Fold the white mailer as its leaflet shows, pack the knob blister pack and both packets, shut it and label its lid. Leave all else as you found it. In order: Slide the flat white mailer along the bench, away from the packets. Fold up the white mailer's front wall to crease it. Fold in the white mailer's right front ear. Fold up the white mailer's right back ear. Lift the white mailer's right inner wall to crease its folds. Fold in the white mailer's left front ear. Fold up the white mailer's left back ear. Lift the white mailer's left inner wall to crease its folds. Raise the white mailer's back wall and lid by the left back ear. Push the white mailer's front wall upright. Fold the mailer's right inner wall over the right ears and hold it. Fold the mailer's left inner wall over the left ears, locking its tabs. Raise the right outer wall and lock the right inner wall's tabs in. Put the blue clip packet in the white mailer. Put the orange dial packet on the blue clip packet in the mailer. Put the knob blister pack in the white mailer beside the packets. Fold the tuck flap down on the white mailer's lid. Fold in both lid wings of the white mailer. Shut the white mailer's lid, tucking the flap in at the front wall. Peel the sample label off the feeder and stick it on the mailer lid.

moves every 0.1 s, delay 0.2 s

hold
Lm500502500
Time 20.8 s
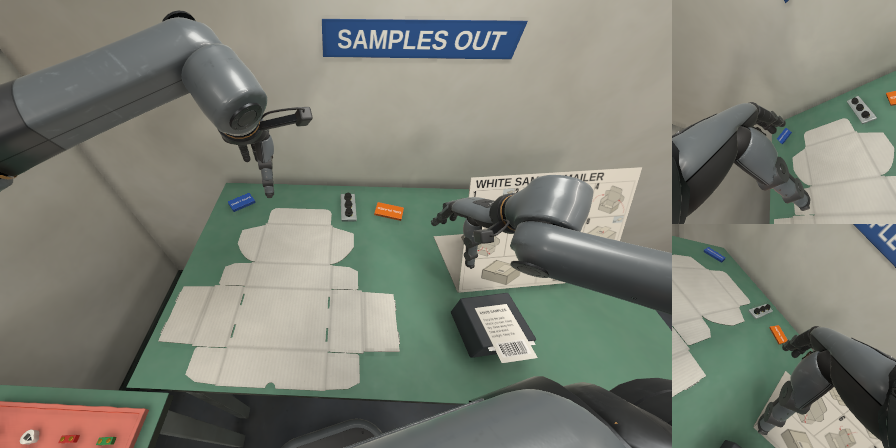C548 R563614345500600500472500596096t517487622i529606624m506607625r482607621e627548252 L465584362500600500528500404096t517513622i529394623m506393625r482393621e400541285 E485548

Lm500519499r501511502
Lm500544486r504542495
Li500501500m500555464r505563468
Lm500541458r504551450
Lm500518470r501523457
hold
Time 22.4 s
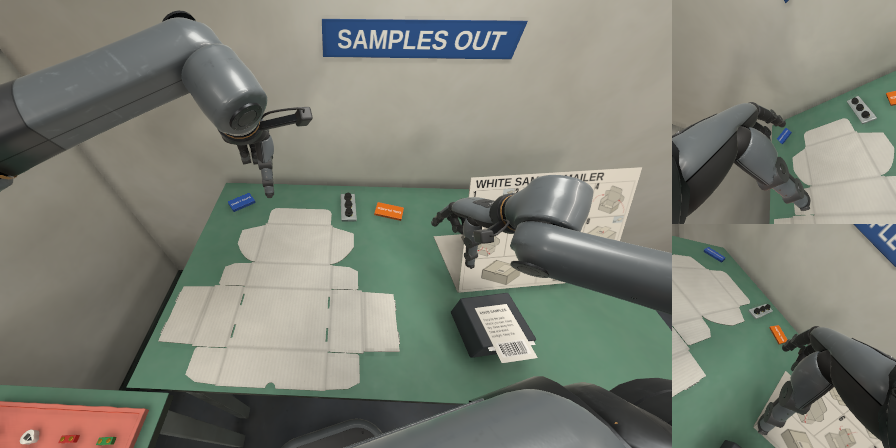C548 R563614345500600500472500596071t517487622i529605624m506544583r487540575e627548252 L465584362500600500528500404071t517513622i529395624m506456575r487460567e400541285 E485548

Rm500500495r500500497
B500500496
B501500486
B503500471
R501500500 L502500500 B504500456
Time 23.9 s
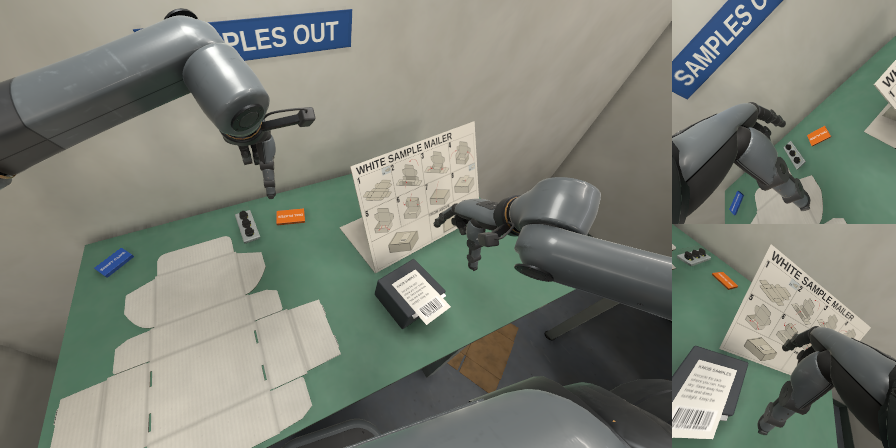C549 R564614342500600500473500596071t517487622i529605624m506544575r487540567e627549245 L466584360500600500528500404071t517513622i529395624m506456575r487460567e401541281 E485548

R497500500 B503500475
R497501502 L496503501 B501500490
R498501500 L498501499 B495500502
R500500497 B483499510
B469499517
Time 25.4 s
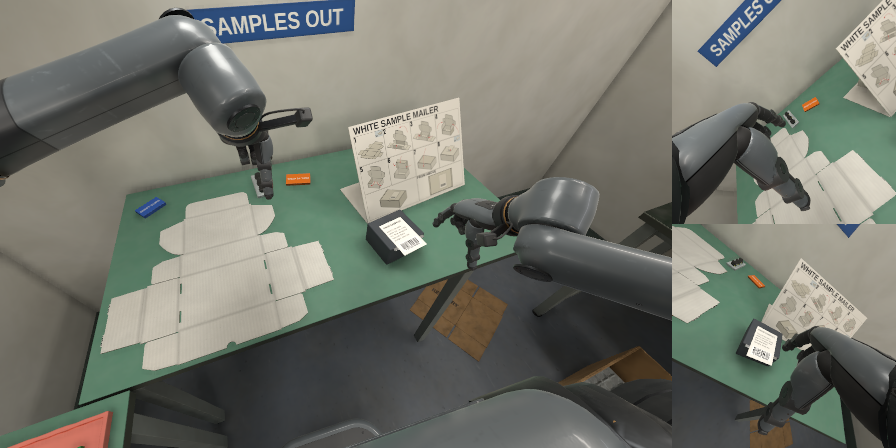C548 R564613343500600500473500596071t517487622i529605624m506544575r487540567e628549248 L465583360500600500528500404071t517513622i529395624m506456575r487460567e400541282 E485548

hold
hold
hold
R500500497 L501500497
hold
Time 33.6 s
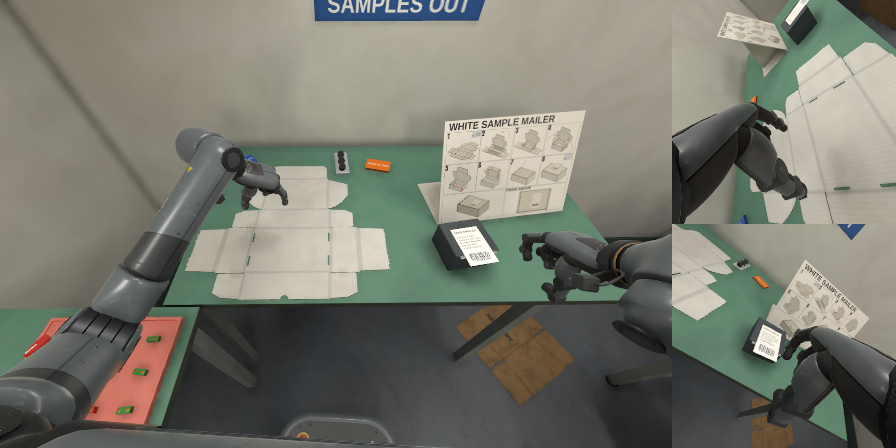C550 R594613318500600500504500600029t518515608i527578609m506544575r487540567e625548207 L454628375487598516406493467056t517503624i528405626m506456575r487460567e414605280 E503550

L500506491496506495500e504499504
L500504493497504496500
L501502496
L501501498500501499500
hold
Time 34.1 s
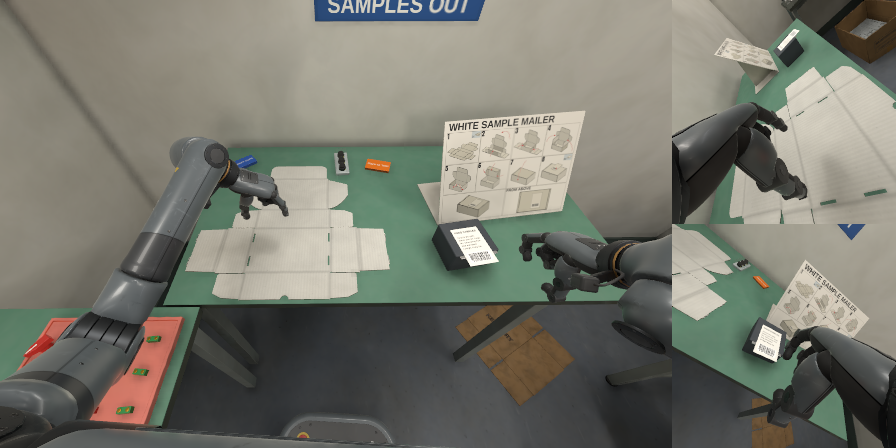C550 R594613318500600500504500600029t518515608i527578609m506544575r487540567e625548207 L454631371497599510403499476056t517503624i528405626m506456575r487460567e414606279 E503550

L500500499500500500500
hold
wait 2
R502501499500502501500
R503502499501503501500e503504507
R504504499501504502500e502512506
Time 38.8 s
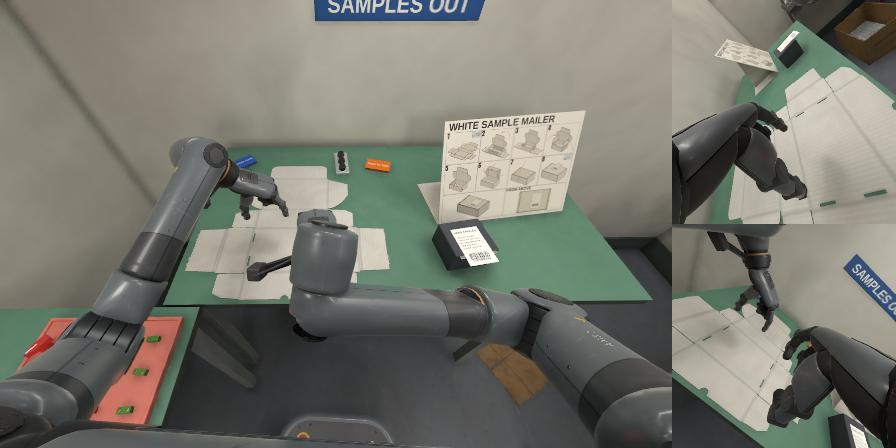C550 R489611329498599514487486598029t518515608i527578609m506544575r487540567e577602287 L454631372497599510403500477056t517503624i528405626m506456575r487460567e414606279 E503550

R526527530496496499500 L474515504497483501500t500489491
R526527532496496499500 L473515505497482501500t500488486i499509489
R526527532495496499500 L473515505497482501500t500491490i500506493
R526527530495496499500e516491498 L473515504497482501500t500493501i499508498m500500498r500500498
R526527530496496499500e513490500 L473515504497483501500t500501499i500500498m500500499r500500499
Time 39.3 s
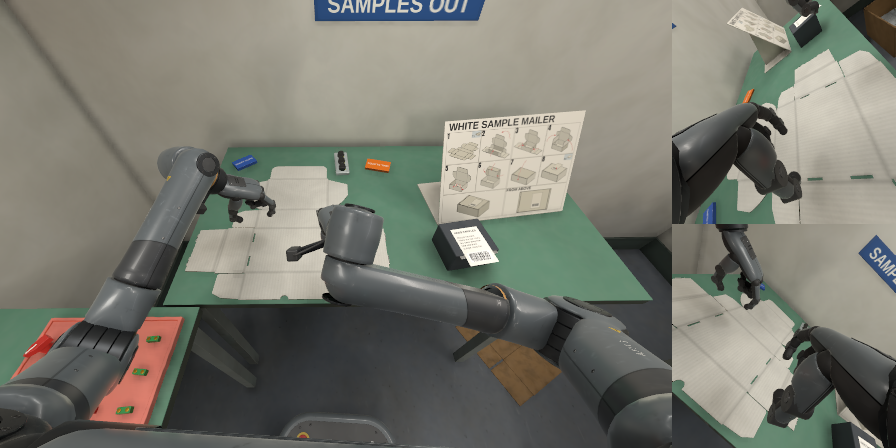C550 R500623344500600506481494598029t518515608i527578609m506544575r487540567e588600283 L442638374494600504413497451034t517488613i527418616m506456575r487460567e412608275 E503550

R527527532496496499500e509491502 L473515505497483501500t500500499i500502498
R526527531496496500500 L474515505497482501500t501489496i499511496m500500498r500500499
R526527531496496500500 L474515504497482501500t500501497i500499497m500500501r500500501
R526526531496496499500 L473515504498483501500t500500499i500500499m500500501
R525526531496496499500 L473515504498483501500t499504497i500496497
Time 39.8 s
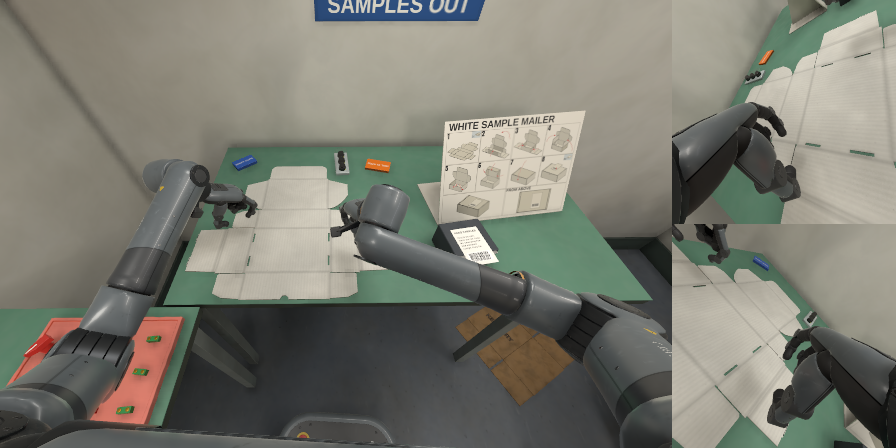C550 R514638361501600497473503596029t518515608i527578609m506544575r487540567e594596283 L427646377493600495434492426022t518480611i526427612m506456573r487460566e412608273 E503550

R525527531496496499500 L474515504497483501500t500502499i500499498
R525527530496496499500 L475515504497483501500t500502499
R521527524497497499500 L479517503498486501500
R516526517498498499500 L483519501499489501500
R509525507 L491521499499494500500
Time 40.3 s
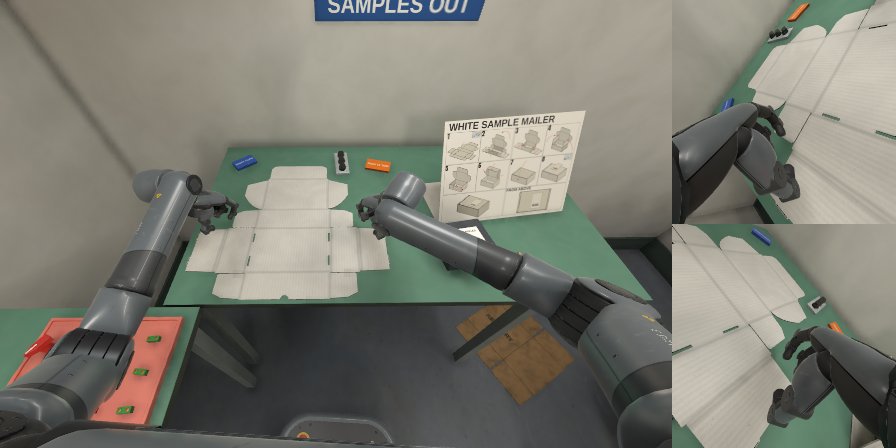C550 R528652378504599488466512593029t518515608i527578609m506544575r487540567e590593288 L413654379495599488460487409028t517484608i527423609m506456575r487460567e412608274 E503550

R504522499 L499521496500498500500
R502515490 L509514491
R503505483 L515505485
R508503477 L517502479
R512503476i500499501e515500490 L516502477
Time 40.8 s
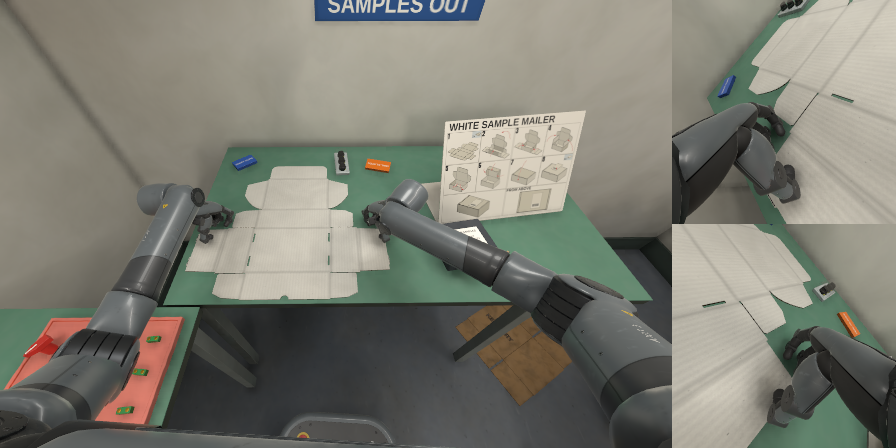C550 R531662380505599488465513593029t518515608i527578608m506544575r487540567e589595287 L412663378496599487468487406029t517485608i527423609m506456575r487460567e414611271 E503550

R514503476 L514503477499500500500i500499501
R514504476 L514503477
R514504475i500498501 L514502476
R514501477 L514500478
R508486486 L509485489499502500500
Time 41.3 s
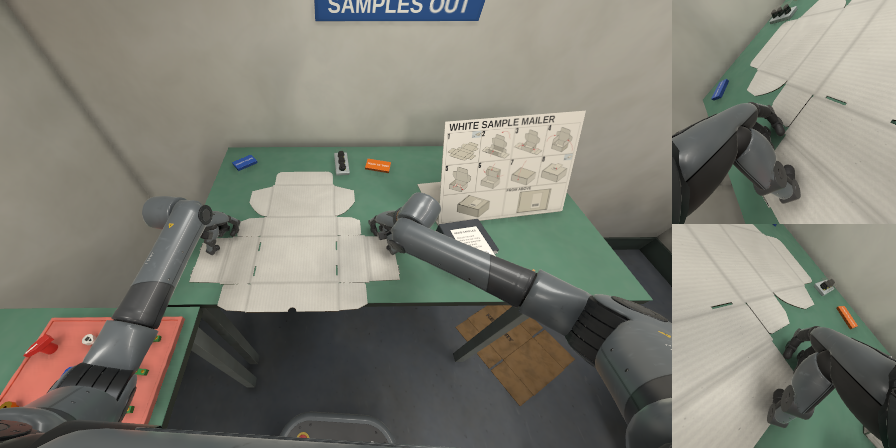C550 R537662369504599489465512593030t518515608i527579609m506544575r487540567e599595279 L419662368496599488468487406029t517485608i527422609m506456575r487460567e414616260 E503550

R498471495500501500500i500498501 L505469501500505500500e498495513
R485470489502502501500i500499500 L512468504502511500500
R477481475503504501500i500501499 L521479498502516500500
R474488465504505501500 L527484493503518500500
R474489464505504501500 L528484493504519499500i500501499
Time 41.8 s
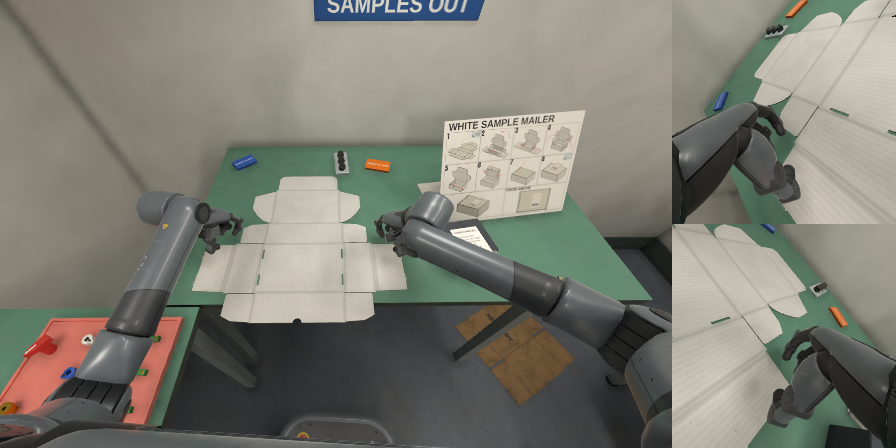C550 R536652361503599490467511594029t518515608i527576610m506544575r487540567e604594274 L425652364495599489458488410029t517485608i527422610m506456575r487460567e413615259 E503550

R474490465505504501500 L529486493503519499500
R473490466505504501500e494512493 L529486494503519499500
R473490466505504501500e492512494 L528486494503519499500
R473490465505505501500e489514494 L528486494503519499500
R473489464505505501500 L528485494503518499500
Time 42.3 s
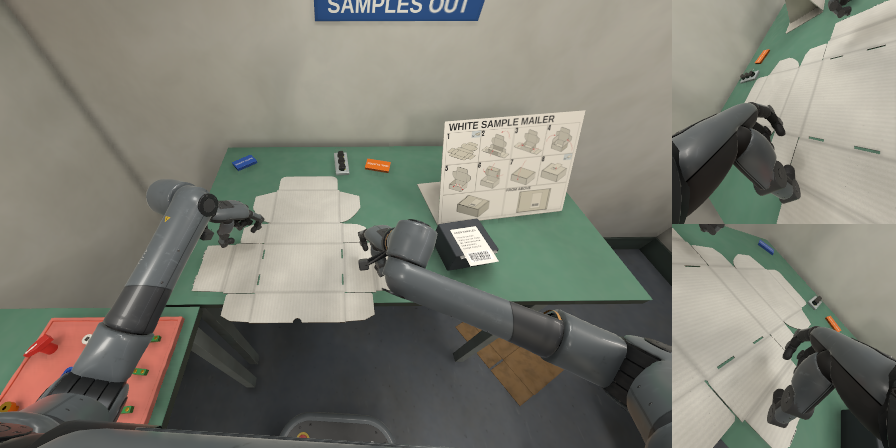C550 R521646344501600499475501597029t518515608i527578609m506544575r487540567e602601267 L440644362493600498429493430029t517485608i527423609m506456575r487460567e412614261 E503550

R473489465505504501500 L528486493503518499500
R473490465504504501500 L528486493504519499500
R473490466504504501500 L528486494503519499500
R474490466505504501500 L528487494503518499500
R476491468505504501500e479512500 L526487494503517499500
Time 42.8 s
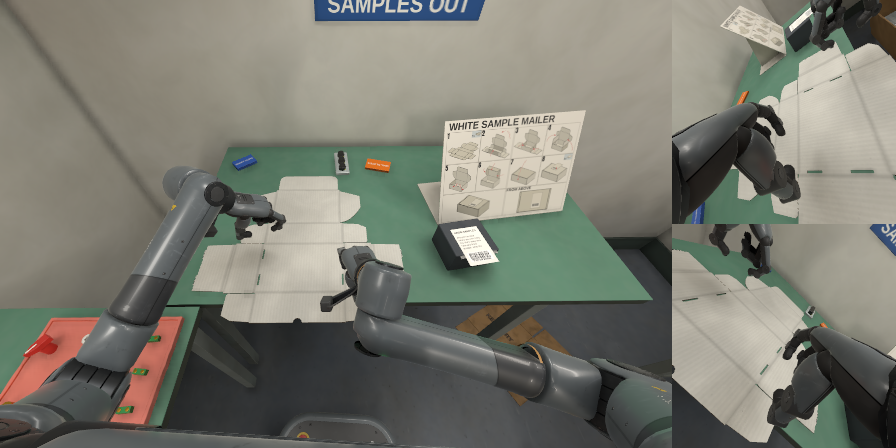C550 R507640325499600508483492598029t518515608i527578609m506544575r487540567e594610263 L455636359495600506409498459029t517485608i527423609m506456575r487460567e412612267 E503550

R485495480 L516492496502511499500
R495499492 L506498498
R500501499500500500500 L501501499
hold
R501501499
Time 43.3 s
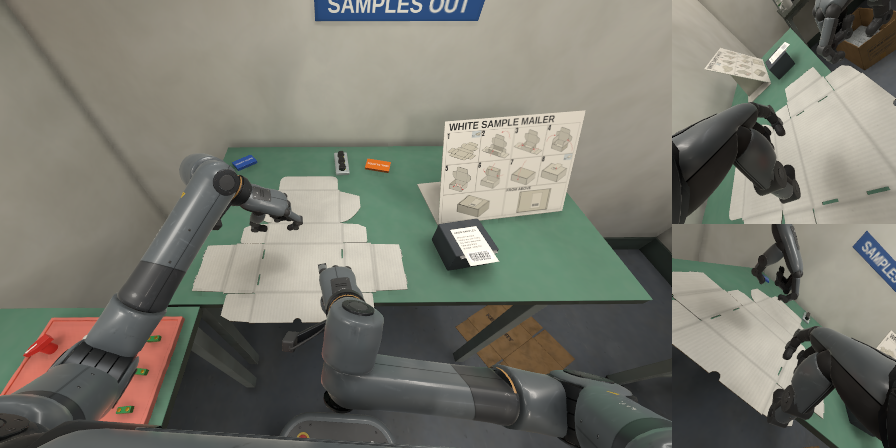C550 R498636315498599514488486598029t518515608i527578609m506544575r487540567e588614262 L464632358497599510402500478029t517485608i527423609m506456575r487460567e413611270 E503550

hold
hold
R501525498504495501500 L502520498t500505506i501494507
R501548496509490502500e522492487 L503538497t500510512i501489514
R502554495512490503500e521492486 L504543496t500513514i501486514
R502548495514492503500e514495488 L503537497t500513509i501492508
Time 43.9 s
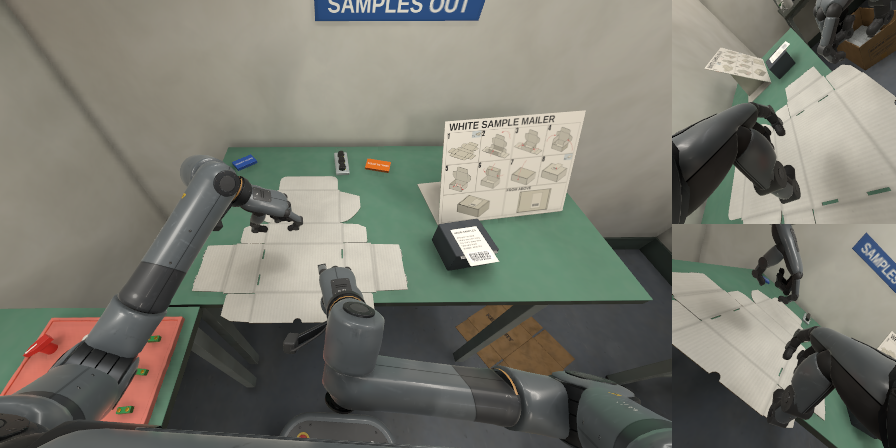C550 R499643315497598518483482597029t518515608i527578609m506544575r487540567e593612258 L465637358498599510403500478034t517488612i527419614m506456575r487460567e414613268 E503550

R502539497515494504500 L501533497i501494503
R501528500515497504500 L500528498
R501516507510499503500 L500526498
R500503514504499502500 L501522498t500501500
R500489513 L501514499
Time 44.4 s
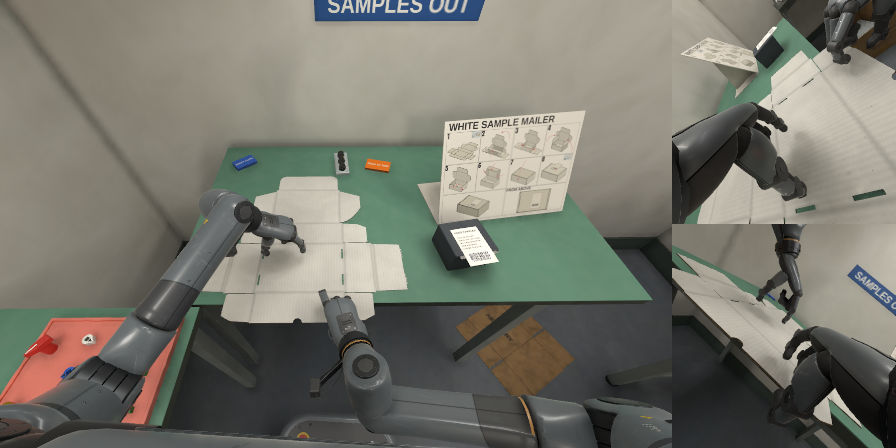C550 R499663316489590541475457587029t518515608i527578609m506544575r487540567e596612253 L465656357498599510403500478055t517502624i528405625m506456575r487460567e416615264 E503550

R500478507499498500500 L500508499
R500473508e506492513
R500473513499497500500
R499474518498497499500t499502499
R499477523496497498500
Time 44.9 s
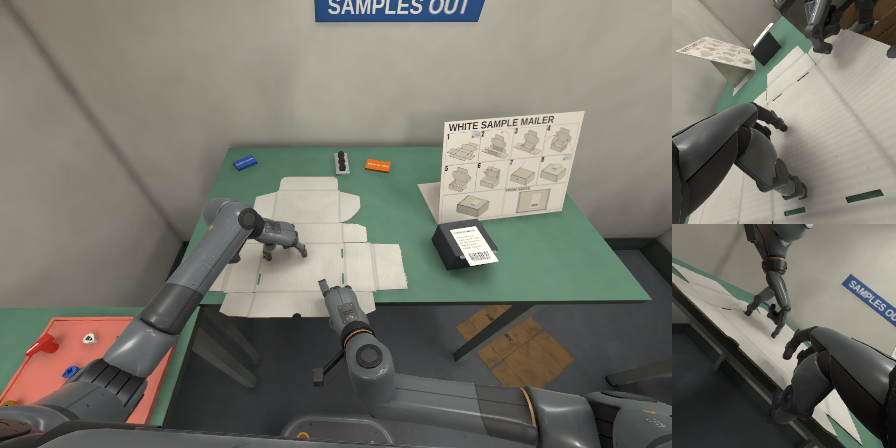C550 R498654322487590542473456586030t518514608i527578609m506544575r487540567e598609258 L465659358499599511403501478056t517503624i528405625m506456575r487460567e416615265 E503550

R499486527491498497500
R499494530487498495500t500502499e493487535 Li500499500
R499501533486498495500e490485538 L500507498499500502500
R499505538487498495500t499502499 Li500499499
R499511538487498495500
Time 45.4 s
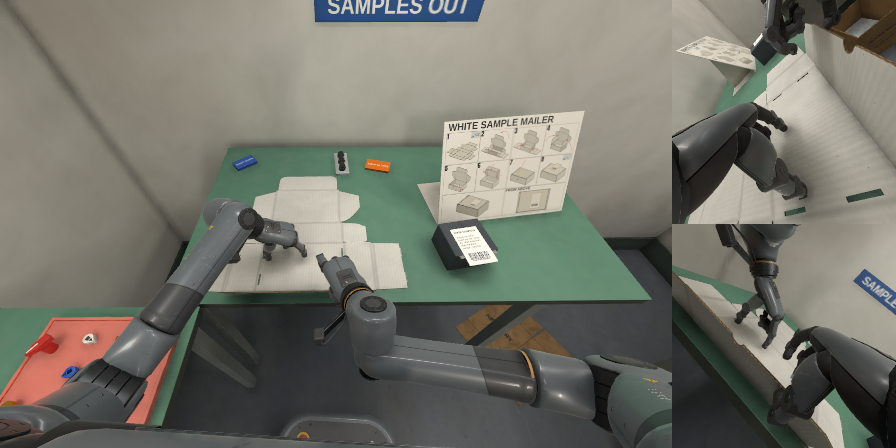C550 R498647334490596528467470590029t518515608i527578609m506544575r487540567e597604272 L465659358499599511403501477056t517503624i528405625m506456575r487460567e417615265 E503550

R499514532488498495500
R500505507493498497500t499501500 L500507498t499500499
R501494481
R502493466501500501500e509502490 Li500500501
R502499463502499501500e510503487
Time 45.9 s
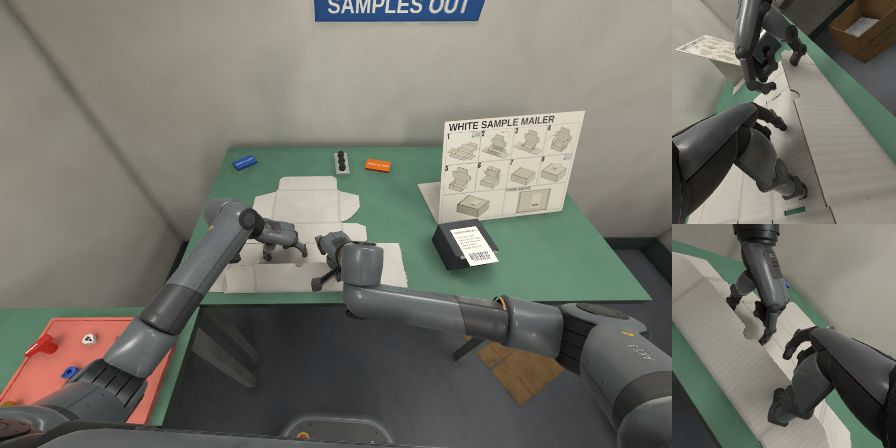C550 R497649344496599510463489592028t517516607i527578609m506544575r487540567e593600279 L465659358498599510403501477057t517503623i528404624m506456575r487460567e417615264 E503550

R507507469501494500500 Li500501501
R513513477500488499500t500499500 Lt500500501
R520517486498481498500
R524517492496476498500 Li500501500
R525513495496474498500
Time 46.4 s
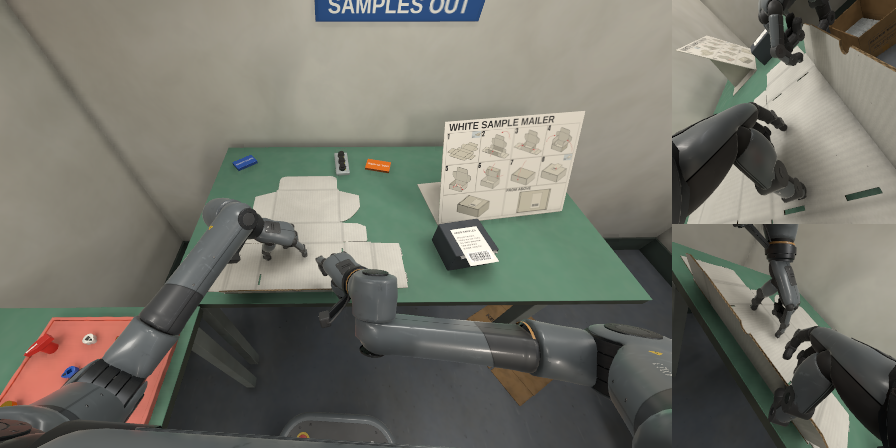C550 R501651329495599511451488587028t517516608i527578609m506544575r487540567e603597272 L465659358499599511403501477057t516503623i528404625m506456575r487460567e417615265 E503550

R523508496497474499500
R519501501499476501500e514457517 Lt501499500
R515497505500480502500
R509497505500488501500
hold
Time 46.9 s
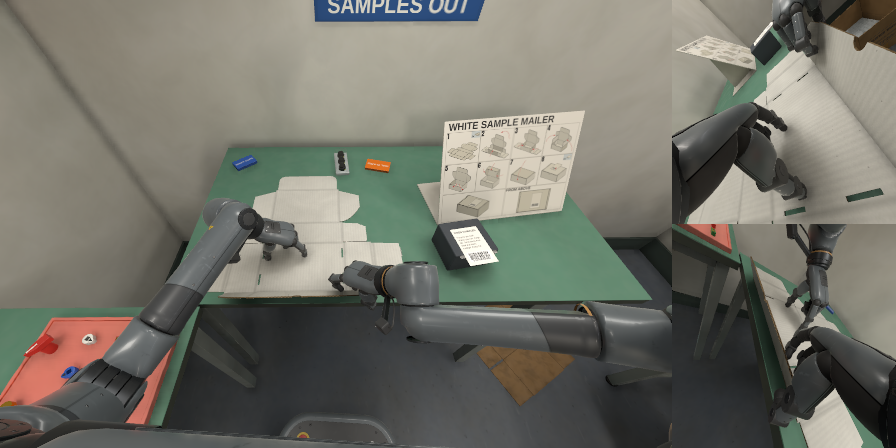C550 R513655327493600505418492556029t517516608i527578609m506544575r487540567e613577277 L465659358499599511403501477057t516503624i528404625m506456575r487460567e416615264 E503550

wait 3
R500502500
hold
R500502500
Li500501501
Li500502501
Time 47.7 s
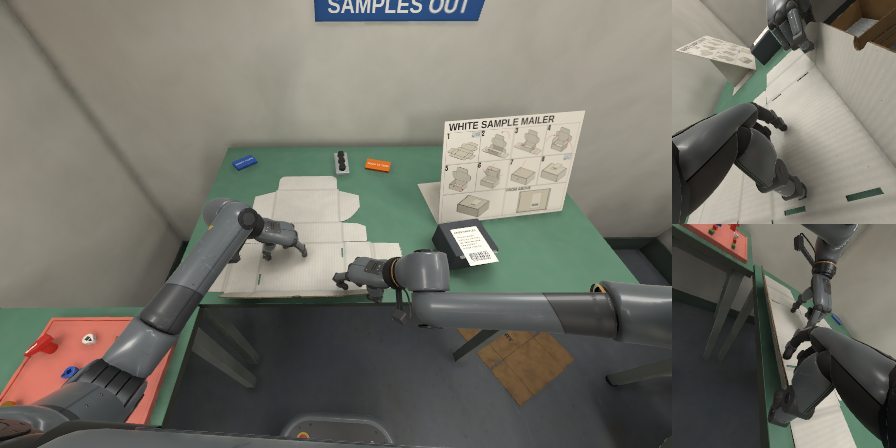C550 R514654328493600504414491550029t517516608i527578609m506544575r487540567e614574278 L465659358499599511403501477057t517503624i528404625m506456575r487460567e417615264 E503550

hold
R500500502 Lt501499500
R498495512501496503500
R496489523503492506500
R491487527504490508500 Li500501500
R484488525505490510500
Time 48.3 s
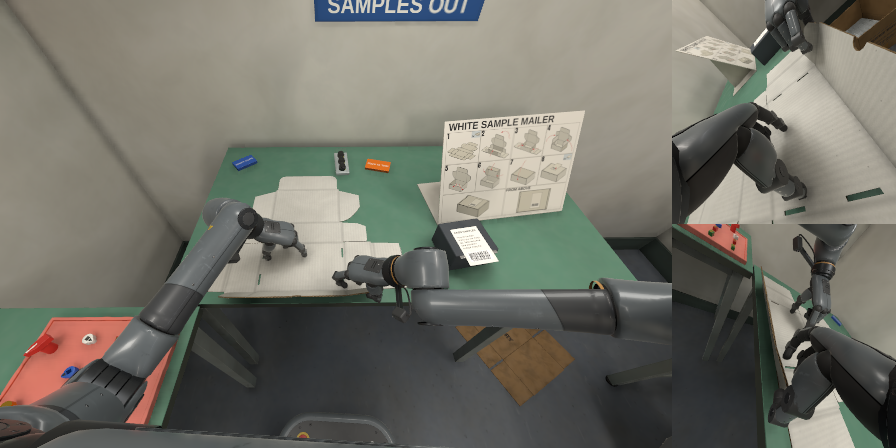C550 R513653332489599505412488547029t517515608i527578609m506544575r487540567e612571282 L465659358499599511403501477056t517503623i528404625m506456575r487460567e416615265 E503550

R477489519504488510500
R474492510503487510500 Li500501500
R473493503503487511500
R475496496503487512500t501500500
R476497489503488514500
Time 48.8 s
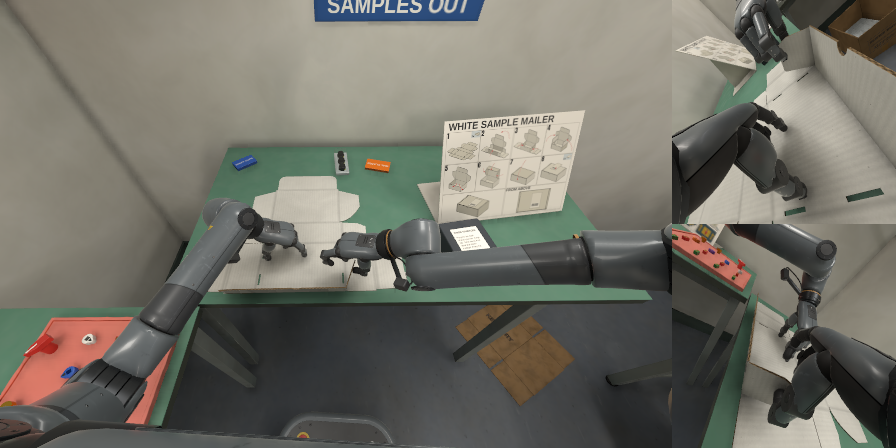C550 R503647342472596508408471528029t517515608i527578609m506544575r487540567e605562292 L465659358499599511403501477056t517503623i528405625m506456575r487460567e416615264 E503550

R477500484502490515500 Lt500499501
R479504477502492516500
R482507473502495517500
R487511471501498518500 Li500501500
R492512474501500515500t499500500 Lt500501500i500502500
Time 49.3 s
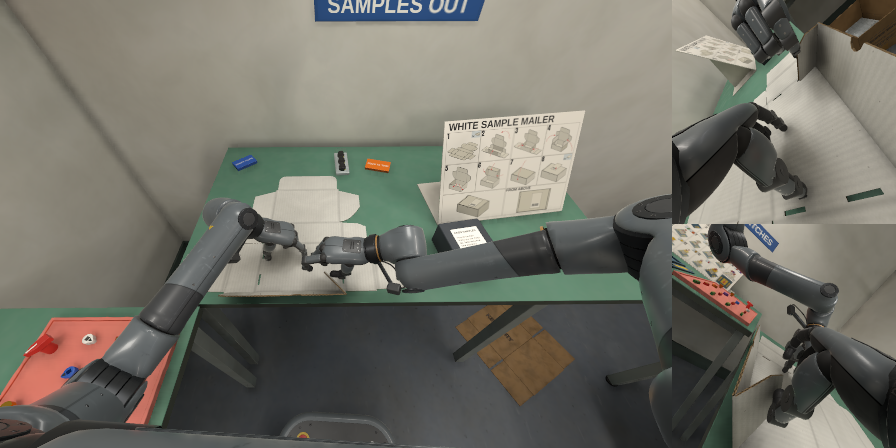C550 R489645334444583505417444506029t518515608i527578609m506544575r487540567e598568296 L465659358498599511403501477056t517503624i528405625m506456575r487460567e417615264 E503550

R500502495500502503500 Lt500496501i500506501m500500499r500500499
R506489517499504489500 Lt500492501i499510501m500500497r500500497
R514484527498503482500t501500500 Lt500491501i499510501
R520485525498501481500 Lt500491501i499510501m500500497r500500497
R526486525498500483500 Lm500500497r500500497
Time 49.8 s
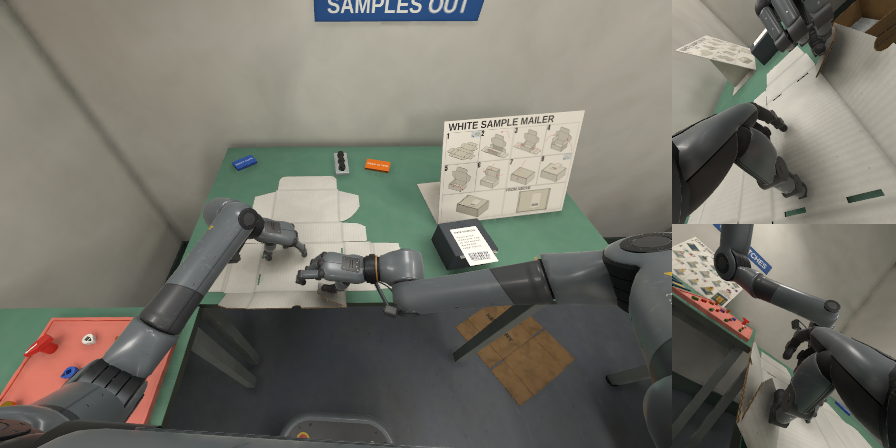C550 R487644332441580506420441508029t517515608i527578609m506544575r487540567e600568295 L465659358498599511403501477055t517502624i528405625m506456573r487460565e416615265 E503550

R530487526498500486500 Lt501494500i500508501m500500497r500500497
R529497531500502489500 Lt501496500i500506501m500500497r500500497
R526509536502504490500 Lt501498500i500505501m500500497r500500497
R524519540503505491500 Lt501499500i500504501m500500497r500499498
R523524542505505492500e478506514 Lt501500500i500503500m500500499r500499500
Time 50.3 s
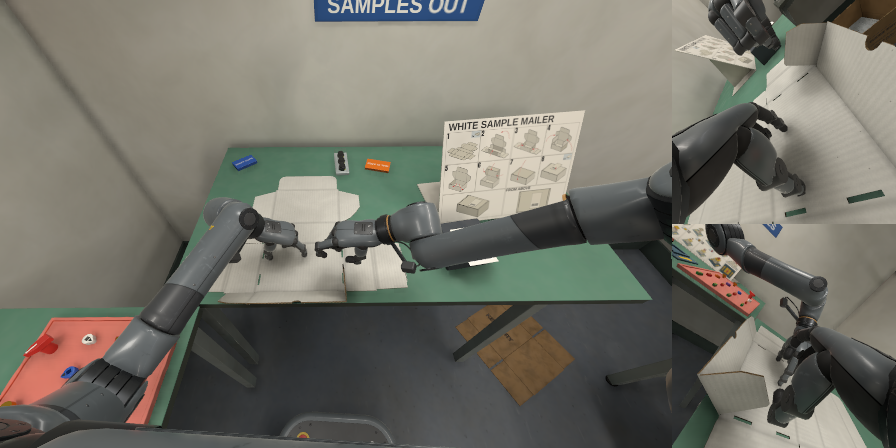C550 R503640347464593506407464511029t517515608i527578609m506544575r487540567e595547301 L466659358498599511403501477052t516499624i528405625m506456568r487460560e417615265 E503550

R522525543505506492500 Lt501501500i500502500m500500502r500499502
R521524543505506492500 Lm500500503r500500503
R521525540505506492500 Li500501501m500500503
R519526537504505492500 Lt500502500m500500503r500501502
R511526525503504495500 Li500501500r500501502
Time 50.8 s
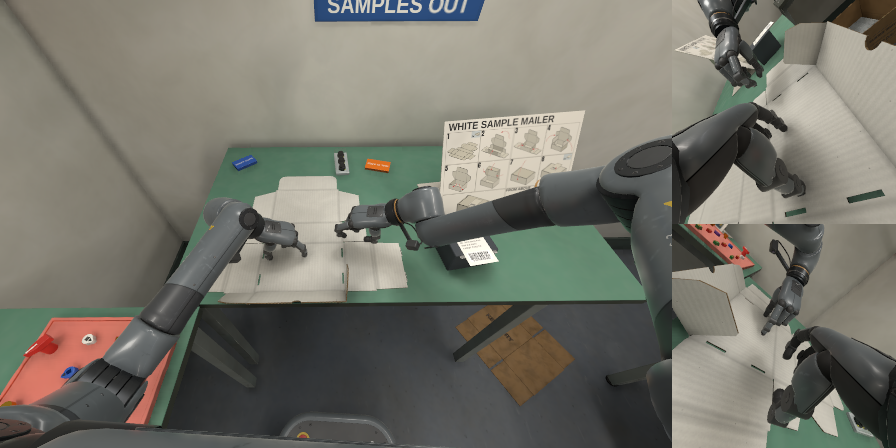C550 R515652371480597516404477518029t517515608i527578609m506544575r487540567e585553306 L465659358498599511403501477053t516500624i528405625m506456569r487459561e416615265 E503550

R502524512 Lt501500500i500502500m500500502
R493516502501501499500 Lt501496500i500506500
R487506499 Lt501495500i500507501m500500497r500499498
R488505497 Lt501497500i500505501r500500497
R494505497 Lt501498501i500503501r500499498
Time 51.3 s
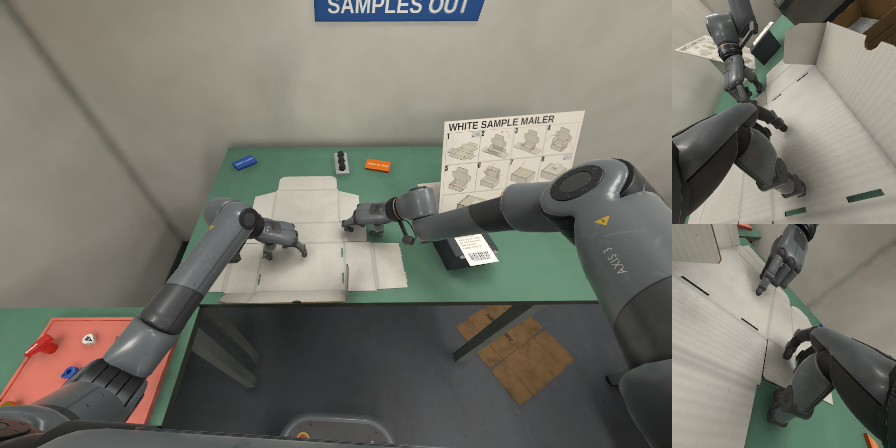C550 R518662381487597521404482522029t517515608i527578609m506544575r487540567e578560309 L465659358498599511403501477053t516500624i528405625m506456572r487460563e416615265 E503550

Lt500499500
Lt500501500i500502500m500500501r500500501
R497505497t501501500 Li500501500m500500502
R495505497 Lr500500502
R493505497 Lt500501500m500500502r500500502
Rt501502500 Li500500501m500500502
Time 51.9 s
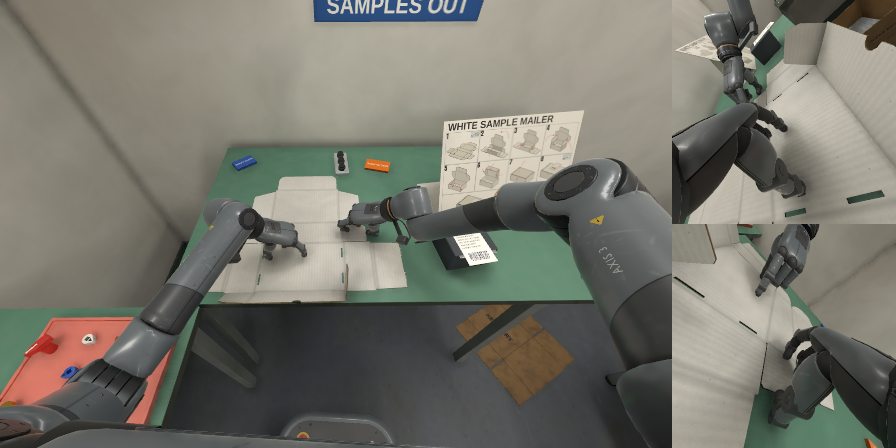C550 R516661381488597521404483522030t517514608i527578609m506544575r487540567e577560309 L465659358498599511403501477053t516500624i528406625m506456570r487459562e416615265 E503550

Lm500500502r500500502
Lt500501500i500499500
Rt502503499 Lt500502500i500499499m500500503r500501503
R494504496t502504499 Li500498499
R495500496 Lt501503499
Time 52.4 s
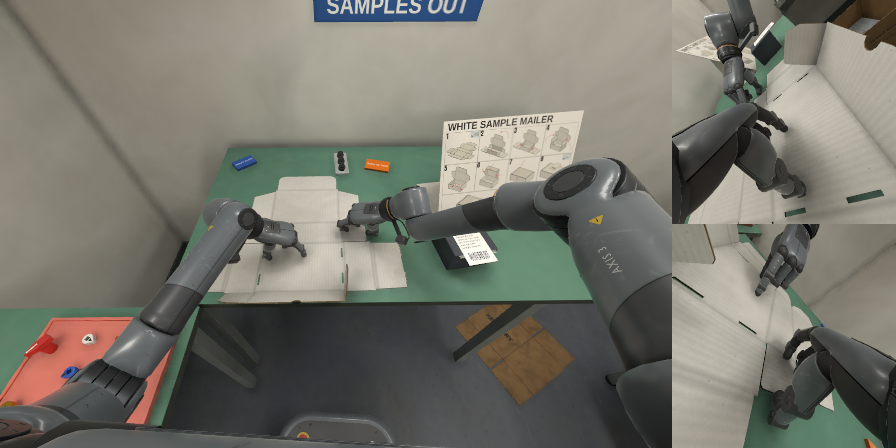C550 R516661381488597521404483522031t517514608i527578609m506544575r487540567e577560309 L465659358499599511403501477054t516501624i528406625m506456573r487459565e416616265 E503550

R497496497t502504499
R502497497
R505501497t502505498
R504506497 Li500499500
R502508497t501502499 L500507498
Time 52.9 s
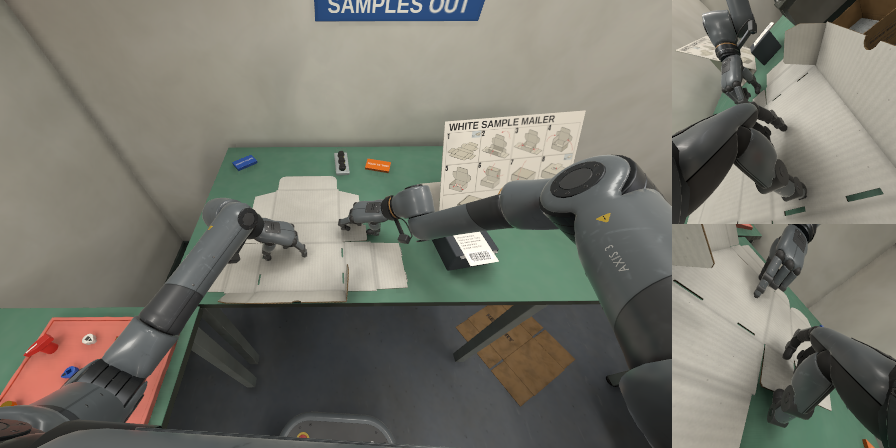C550 R517660381487597521404483522028t518516608i527578609m506544575r487540567e579559308 L465659358499599511403501477057t517503623i528404625m506456575r487460567e416615264 E503550

R496506497 L501507498
R492502497t500499500
R492496497500500503500
R493488498501500506500t500500501 Lt500499501i500499500
R493483498502500509500t501501500
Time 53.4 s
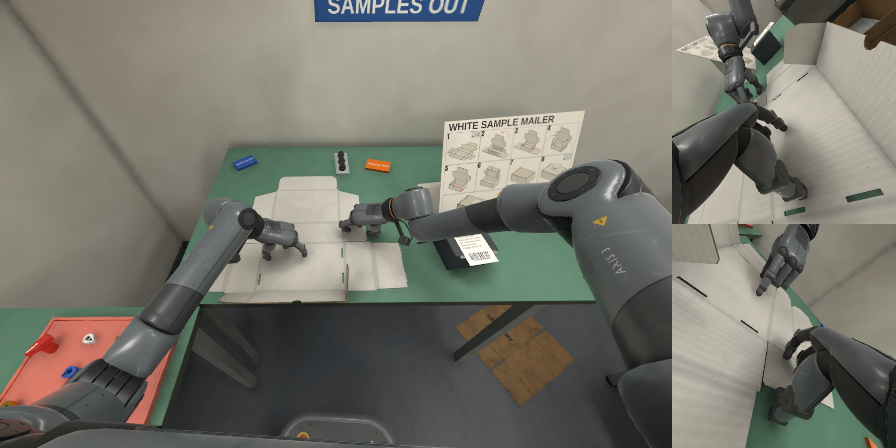C550 R517661381486597521404482522029t517516608i527578609m506544575r487540567e579560308 L465659358499599511403501477057t517504623i528405625m506456575r487460567e416615264 E503550

R491482497502500511500 L499507498
R490483497503500513500e505506497
R489484497503500515500t501503498e504511497
R487485497503500516500 Li500498499
R485488497503500516500 Lt499499499i500497499
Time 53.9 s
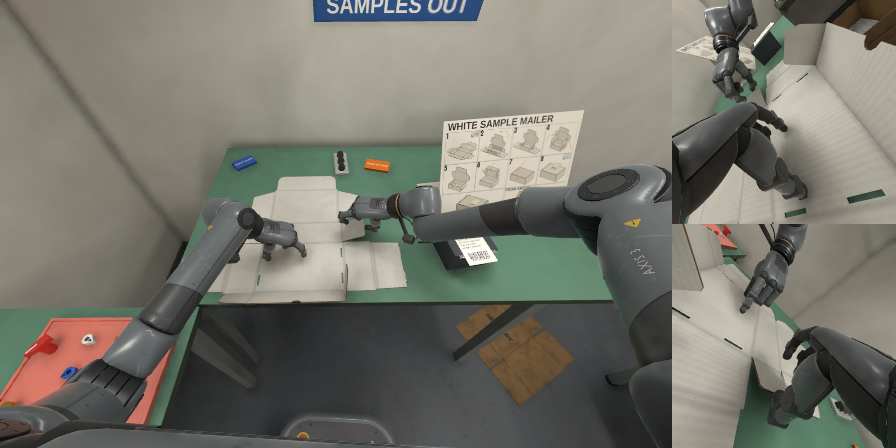C550 R514651381468591526410462521030t517514608i527578609m506544575r487540567e586561305 L465659358499599511403501477056t517504624i528405625m506456575r487460567e416615265 E503550

R477492497502500512500
R470496498501500506500
R464503498
R462510499500499501500t501497501 L499507499t500501500i500498500
R466515500500500502500t501493502 L500507499
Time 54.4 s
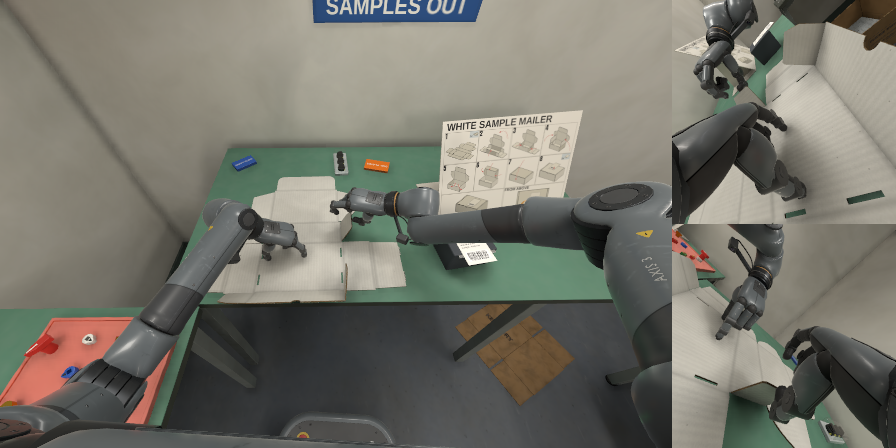C550 R503643381454584529417448519022t517522606i527578609m506544575r487540567e587565305 L465659358498599511403501477056t516502623i528404624m506456575r487460567e416616265 E503550

R469508502501500505500t501496501 Li500500501
R473511499502501507500t500497501 L500507499
R476517498503501509500 Lt501502501i500501501
R484524498503500512500 L501507499i500501500
R491522498503500513500 Li500501500
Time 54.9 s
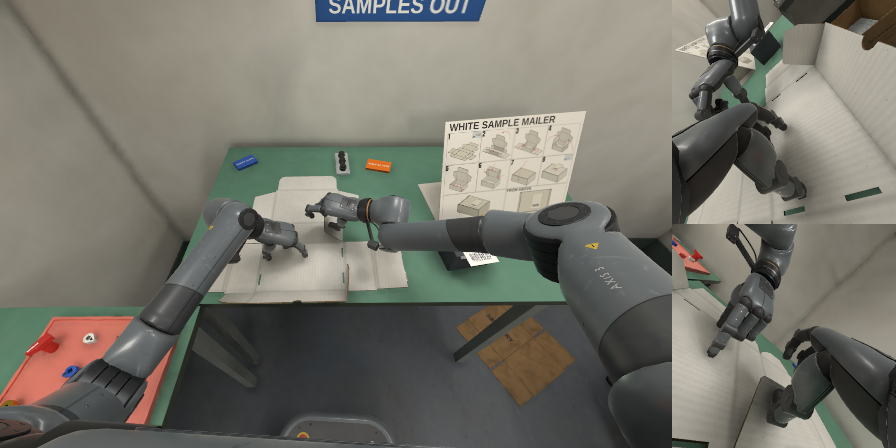C550 R487650381447579530422440518030t518514608i527578609m506544575r487540567e576577305 L466659358499599510403501478057t516503624i528403625m506456575r487460567e417615265 E503550

R499504498501500502500 Li500501500
R506490499497500490500t500501500e508477509 Li500501500
R513480502496500485500e515460512 Lt501499499
R520474501496500483500e515453511 L499507499
R527473499496500484500e512452509 Lt500498499
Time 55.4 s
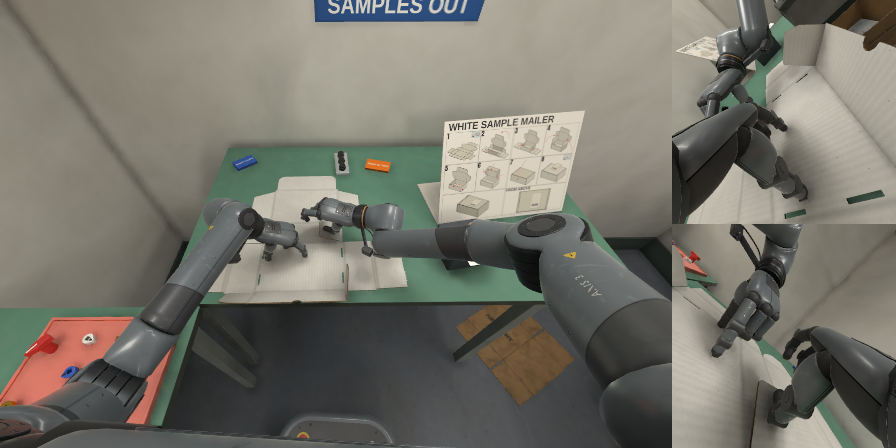C550 R487649381450581529420444518030t517515608i527578609m506544575r487540567e577574305 L466659357499599510403502478058t517505624i528404625m506456575r487460567e417615264 E503550

R532474498496500486500e508450507 Lt500498500
R537485493496498489500t500501499 Lt500498500
R542495487495496491500 Li500502500
R545505480494495492500 Lt500497500
R546511477494494493500 L500507499t500497501
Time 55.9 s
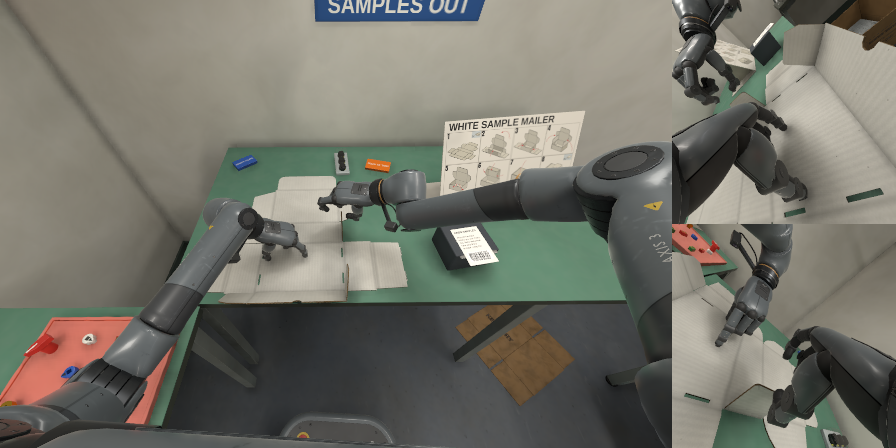C550 R506639378470593522408466519029t518515608i527578609m506544575r487540567e586550307 L466659358499599510403501478058t517504623i528403625m506456575r487460567e417615265 E503550

R545517474494494493500
R542520472495494494500e510501495 Li500503501
R540524470495494495500e518512490
R538528469496495495500e520520488 Le506500505
R536529471496495496500e516519490 Lt500497501e506498505
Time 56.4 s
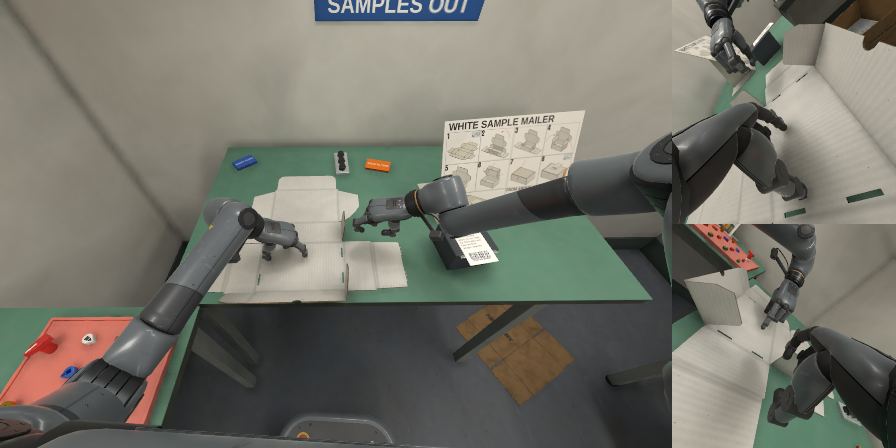C550 R529646364480597512403479512028t518516608i527578609m506544575r487540567e595544302 L466658358499599510403501478057t517504623i528403625m506456575r487460567e417615265 E503550

R531528474497495497500e510519493
R519528481498497497500e504522497 Li500503501
R506525491
R493516497
R486506499499500500500 Lt500498500
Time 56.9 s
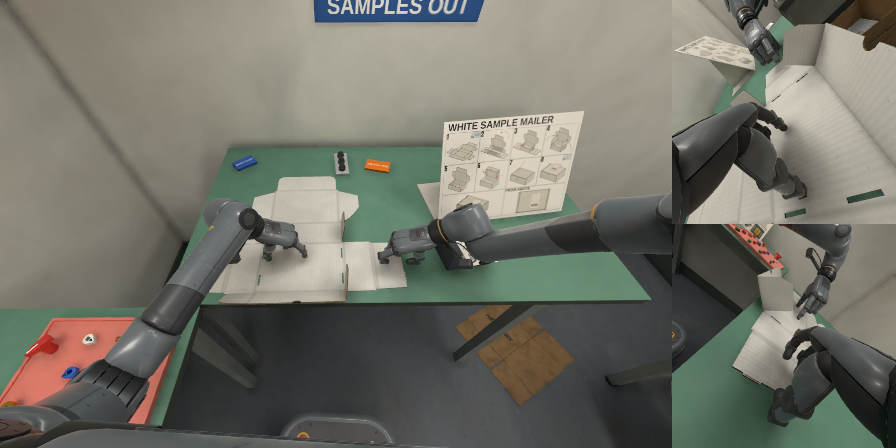C550 R542662353485599507401485507028t518516608i527578609m506544575r487540567e602555296 L465659358499599510403501478056t517503624i528404625m506456575r487460567e417616265 E503550

R488504499
R493504500
R495505499500499501500t500501500
R495505499
R495504499 Lt500499500
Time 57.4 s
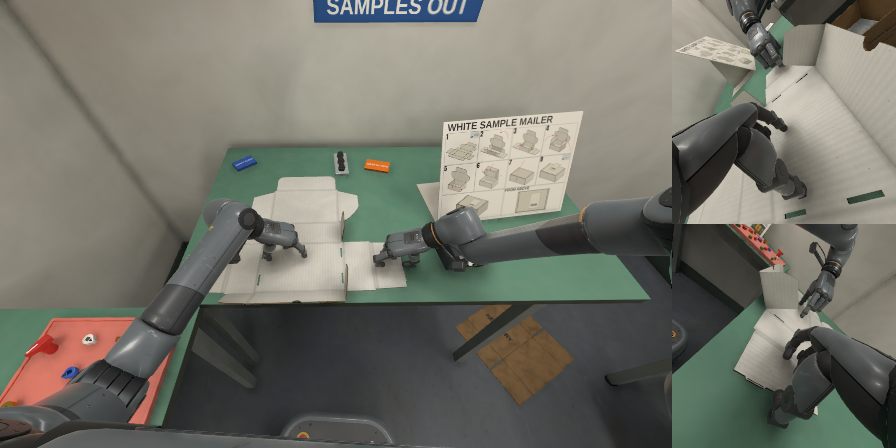C550 R539662353486599507401486507030t517514608i527578609m506544575r487540567e600555298 L465659358499599511403501477055t517502624i528405625m506456575r487460567e417616265 E503550

R496500499 Li500502500
R497496499t500502500
R501496500
R506499500t500503499 Lt500499500
R505505500
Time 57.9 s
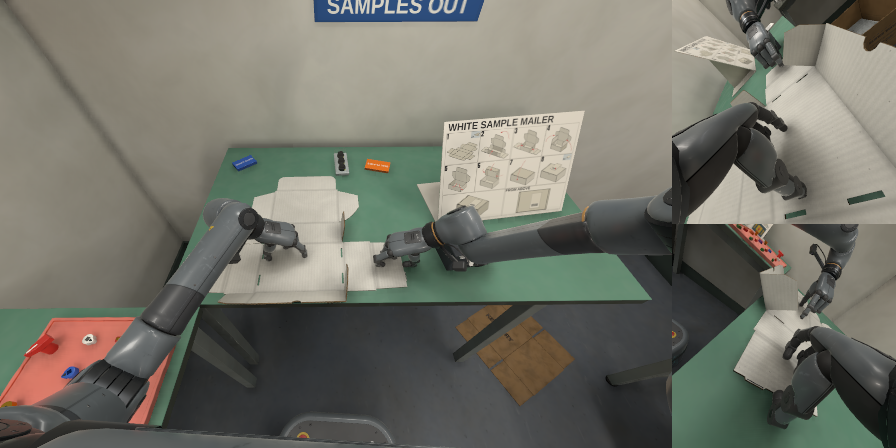C550 R539661352486599506401485506030t517514609i527578609m506544575r487540567e601554297 L465659358499599510403501478055t517502624i528405625m506456575r487460567e417616264 E503550

R501508500t500500499 Lt500501500
R495506500t500499500
R492503500 L499507499
R492497500500500503500
R494490499500500506500
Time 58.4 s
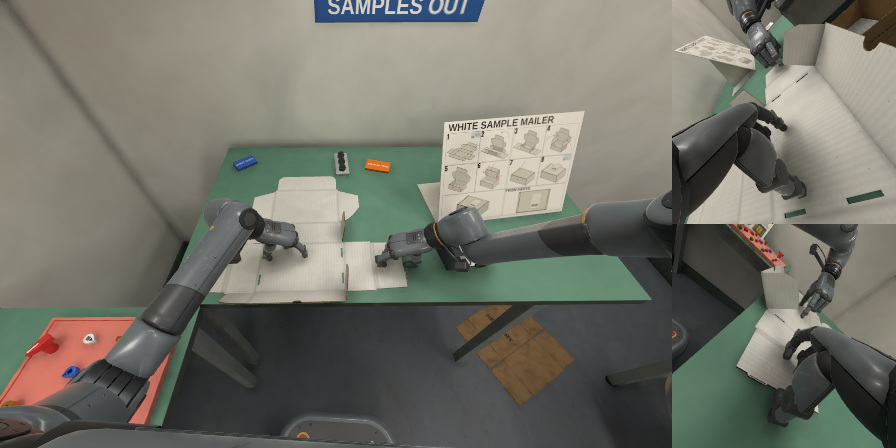C550 R540662353486599506401485506029t517515608i527578609m506544575r487540567e601555297 L465659358498599510403501477055t517502624i528404625m506456575r487460567e417616265 E503550

R494484500501500510500 L498507499t501501500
R492481500501500513500t500503499
R489476499501500514500
R485471499500499514500t500504498 Li500501500
R482468499500499512500t500505498
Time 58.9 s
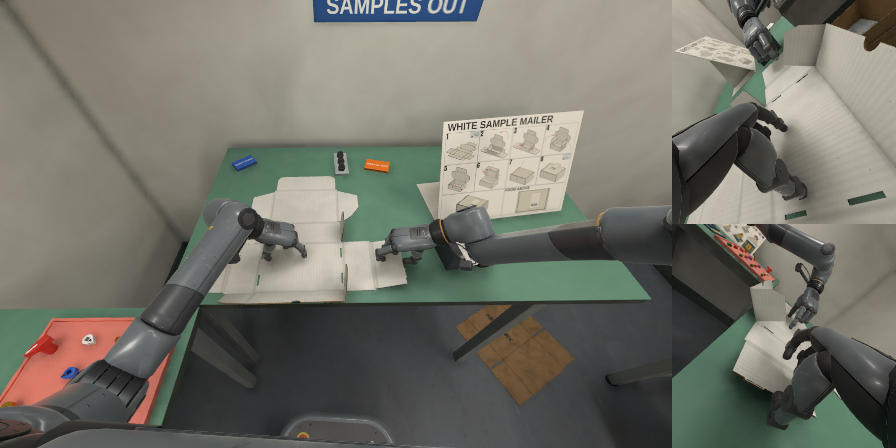C550 R537653352469595508405469507032t517513609i527578609m506544575r487540567e605555293 L465659358499599510403501478056t517504624i528406625m506456575r487460567e416616264 E503550

R478469499500500509500 Lt499500500
R472467500 Lt499500500
R465465500500500503500e493485508 Li500501500
R458468499e488485512 Li500500501
R453475499e484491515
